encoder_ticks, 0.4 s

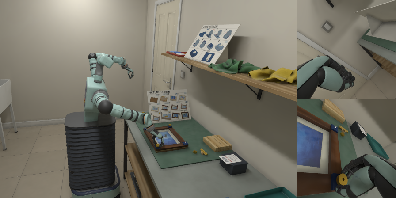R joints -37 100 23 108 71 -57 89, 404 -561 898, 0 0 -100, 77 -64 0, 25, tips 12 21 105, 20 59 106, 5 58 105. L joints 36 140 -18 120 139 -53 35, 409 361 1156, 1 0 -100, -100 3 -1, 0, tips 12 -36 104, 20 -41 105, 6 -43 105. Torso joints 220. Base. Camera -45 -1661 1635, 30 90 -33, 95 -30 5
1629,3186,2313,3282,2858,1401,3063,25,12,21,105,20,59,106,5,58,105,2457,3642,1843,3417,3629,1445,2451,0,12,-36,104,20,-41,105,6,-43,105,220,0,0,2048

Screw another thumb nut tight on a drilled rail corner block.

1705,3064,2326,3143,3308,1513,2058,26,12,20,104,20,59,106,5,58,105,2464,3645,1845,3413,3637,1437,2449,0,12,-39,103,19,-40,105,6,-41,104,216,0,0,2048
